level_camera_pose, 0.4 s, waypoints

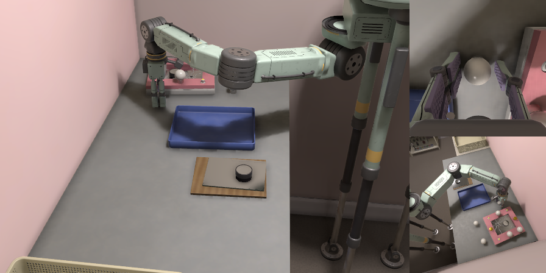R -166 831 1437, 0 100 0, 1 0 100, 52. Base. Camera 860, -1 57 82, 100 2 0
R458708609500600500501500600052 B500500500

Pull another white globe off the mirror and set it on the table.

R459695610500600500501500600052
